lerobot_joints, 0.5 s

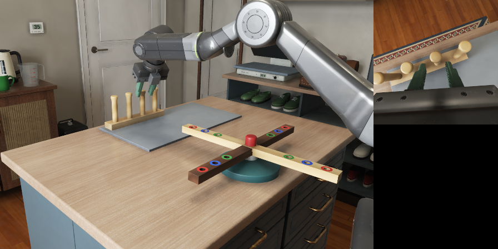R joints 6 66 29 -14 56 -152, 876 -195 117, 46 -26 -85, -49 -87 0, 38. Torso joints 487. Base. Camera 205 718 397, 45 -83 -33, -87 -49 3
{"j1.pos": 6.5, "j2.pos": 66.4, "j3.pos": 28.8, "j4.pos": -14.0, "j5.pos": 55.9, "j6.pos": -152.4, "grip.pos": 34, "t1.pos": 487.2, "forward.pos": 0.0, "left.pos": 0.0, "turn_left.pos": 0.0}

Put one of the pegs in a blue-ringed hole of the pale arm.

{"j1.pos": 7.0, "j2.pos": 69.5, "j3.pos": 26.0, "j4.pos": -13.8, "j5.pos": 55.5, "j6.pos": -152.9, "grip.pos": 34, "t1.pos": 487.2, "forward.pos": 0.0, "left.pos": 0.0, "turn_left.pos": 0.0}
